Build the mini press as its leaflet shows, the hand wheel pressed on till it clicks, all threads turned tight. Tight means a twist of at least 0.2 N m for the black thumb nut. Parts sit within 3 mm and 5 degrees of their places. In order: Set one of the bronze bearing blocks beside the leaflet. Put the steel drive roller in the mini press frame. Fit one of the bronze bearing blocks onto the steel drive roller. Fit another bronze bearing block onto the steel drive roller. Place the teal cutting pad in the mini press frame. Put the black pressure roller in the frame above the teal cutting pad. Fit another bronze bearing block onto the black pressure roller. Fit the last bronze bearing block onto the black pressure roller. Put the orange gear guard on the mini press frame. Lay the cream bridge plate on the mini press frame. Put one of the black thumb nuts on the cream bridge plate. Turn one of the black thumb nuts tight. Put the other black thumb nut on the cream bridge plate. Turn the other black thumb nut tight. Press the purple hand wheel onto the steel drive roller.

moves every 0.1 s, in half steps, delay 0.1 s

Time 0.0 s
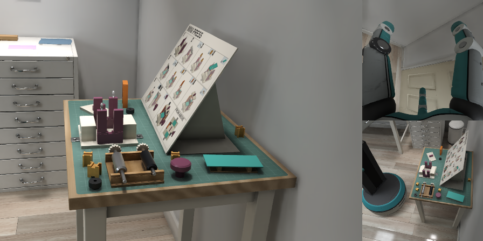C520 R409497360588540475474496403158t500410647i585472647m553573647r447573647l415472647e333378409

hold
B503501500
B509503500
R502500502 B518507500
B527510500
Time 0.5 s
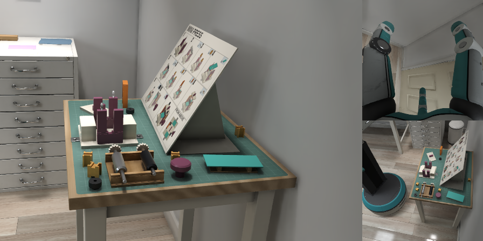C520 R411497361588540475474496403158t500410647i585472647m553573647r447573647l415472647e337378410

B536513500
B542515500
B547516499
R500498500 B550517499
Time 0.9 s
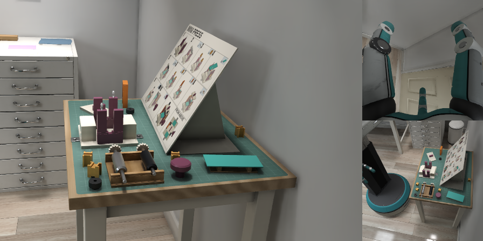C520 R430497367588540475474496403158t500410647i585472647m553573647r447573647l415472647e355378416

B552518500
B551519500
B550518500
B547517500
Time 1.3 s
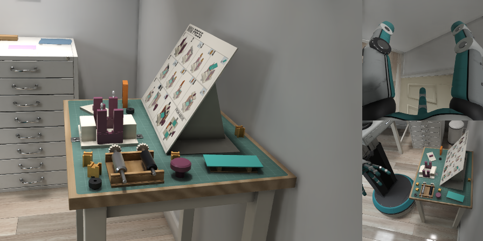C520 R452497375588540475474496403158t500410647i585472647m553573647r447573647l415472647e377378424

B542515500
B535512499
B527509499
B518507500
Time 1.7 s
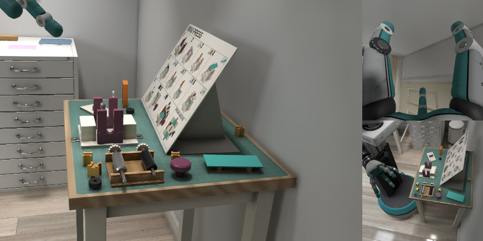C520 R468497380588540475474496404158t500410647i585472647m553573647r447573647l415472647e392378429

B509504500
hold
hold
hold
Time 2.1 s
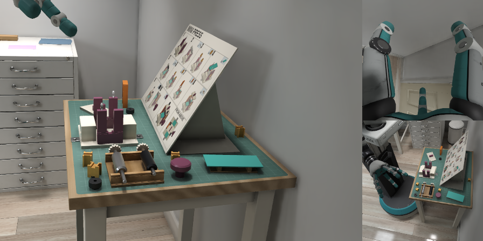C520 R470497381588540475474496404158t500410647i585472647m553573647r447573647l415472647e395378430

hold
hold
hold
hold
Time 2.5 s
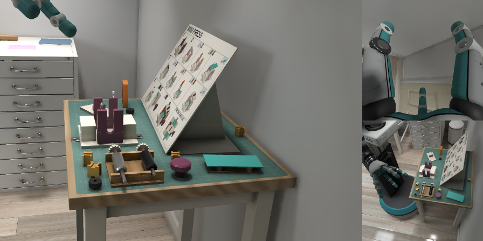C520 R470497381588540475474496403158t500410647i585472647m553573647r447573647l415472647e395378430

hold
R498502500
R500510500e500510500
R500520500e500522502
R500528502e498532504
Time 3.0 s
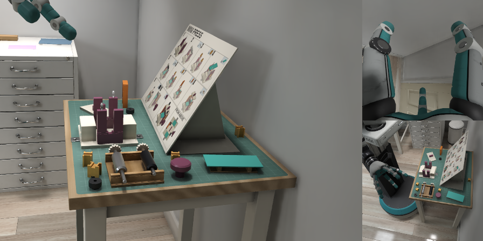C520 R470500381588540475474496403158t500410647i585472647m553573647r447573647l415472647e395380430

R498536502e500538500
R498546500e504544492
R498550500e506546490
R500546500e504544494
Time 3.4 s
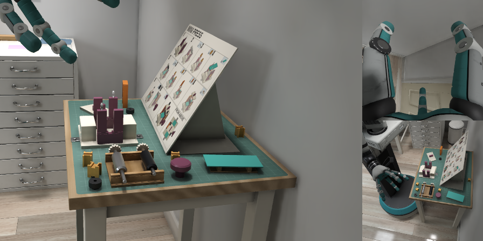C520 R470509381588540475474496403158t500410647i585472647m553573647r447573647l415472647e396390429

R500542500e502542498
R500540500e500542500
R498540502e500542500
R498538502e500540502
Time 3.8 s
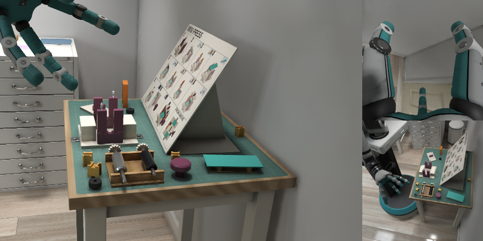C520 R470519381588540475474496403158t500410647i585472647m553573647r447573647l415472647e396399428

R498536500e498538504
R500538500e500540502
R500538500e500540502
R500540500e500542500
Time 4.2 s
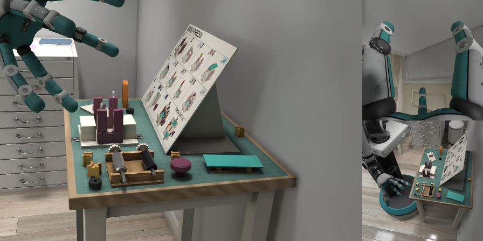C520 R470527381588540475474496403158t500410647i585472647m553573647r447573647l415472647e396407428

R498542500e500542500
R498542502e500542500
R498540502e500540500
R500538500e500540500
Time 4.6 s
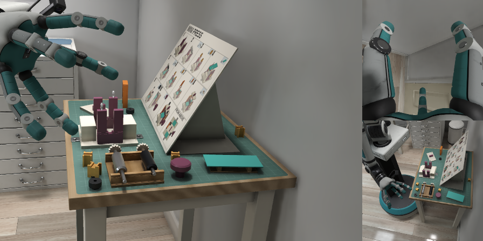C520 R470536381588540475474496403158t500410647i585472647m553573647r447573647l415472647e396417428

R500540500e500540500
R500540500e500540502
R498538502e498540502
R498536500e498540502
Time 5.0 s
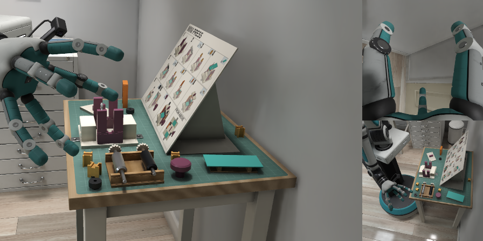C520 R470545381588540475474496403158t500410647i585472647m553573647r447573647l415472647e396425428

R500536500e498538504
R500530500e494536512
R500520502e494526512
R498508502
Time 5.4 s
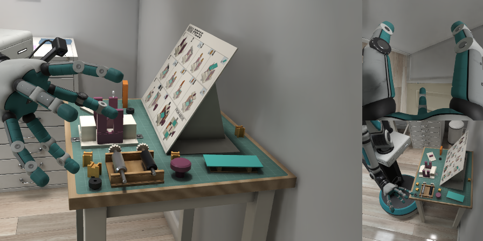C520 R470552381588540475474496403158t500410647i585472647m553573647r447573647l415472647e395433430

hold
hold
hold
hold
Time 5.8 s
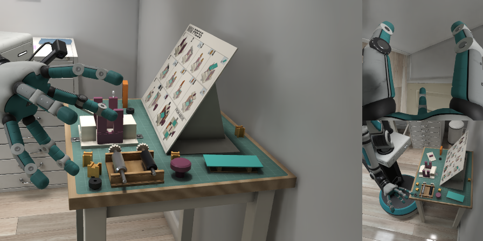C520 R470552381588540475474496403158t500410647i585472647m553573647r447573647l415472647e395433430

R510502498498502506500t500501500i499500500l501500500
R518502499498506512500t500504500i496501500m498497500r502497500l504501500
R522502503497508516500t500507500i493502500m496494500r504494500l507502500
R518500507497508516500t500510500i491503500m494492500r506492500l509503500
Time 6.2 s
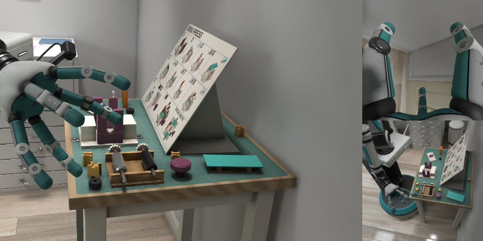C520 R473553381584546471471492405156t500414647i581473647m551570647r449570647l419473647e396432434

R516498511497508516500t500510500i490503500m494491500r506491500l510503500
R513498514499508516500t500509500i490504500m494491500r506491500l510504500
R511496518501510516500t500506500i490504500m494491500r506491500l510504500
R509496520503510518500t500505500i490504500m493491500r507491500l510504500
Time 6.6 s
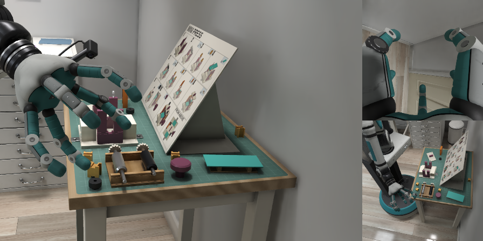C520 R476553384576555465466488407131t500426647i569478647m543559647r457559647l431478647e395429442

R507494526505510518500t500505500i490503500m493491500r507491500l510503500
R505492528505510516500t500506500i490503500m493491500r507491500l510503500
R499490532507510516500t500507500i496501500m497497500r502497500l504501500
R497490536512510514500t500508500i496501500m497497500r503497500l504501500
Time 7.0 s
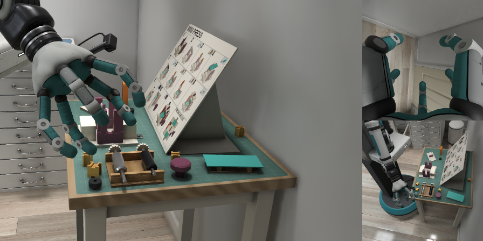C520 R477552390565566462461487409110t500433647i559481647m536549647r464549647l441481647e390427450

R497488538513510514500t500509500i497501500m498498500r502498500l503501500
R501488536515510515500t500501499i493502499m496494499r504494499l507502499
R505488536520510513500t500511499i478507496m486480496r514481496l522507496
R507488536522510513500t500499500i499500500m500499500r500499500l501500500
